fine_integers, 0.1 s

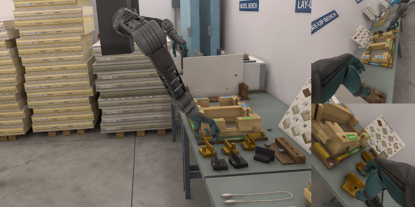R 340 -436 74, 1 -20 -98, 100 7 0, 54, tips 15 12 124, 24 82 125, 6 81 125, -10 40 66. L 412 334 345, 0 0 -100, -64 77 0, 53, tips 15 -13 124, 23 -80 125, 6 -81 126, -10 -40 66. Base. Camera -64 -1671 657, 14 94 -30, 98 -16 -6
34026,-43573,7376,20400,21854,-2077,5429,1511,1221,12430,2408,8156,12525,592,8146,12498,-974,4005,6603,41171,33437,34452,10684,-29519,-11,5285,1503,-1267,12412,2326,-8047,12549,614,-8058,12575,-987,-4001,6590,0,0,0

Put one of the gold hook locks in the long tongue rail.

34101,-43640,6578,20378,21842,-2204,5454,1510,1194,12431,2413,8174,12526,591,8160,12500,-976,4007,6538,41171,33432,34454,10685,-29519,-10,5243,1518,-1234,12414,2329,-8028,12548,616,-8042,12573,-987,-4001,6600,6,-9,0
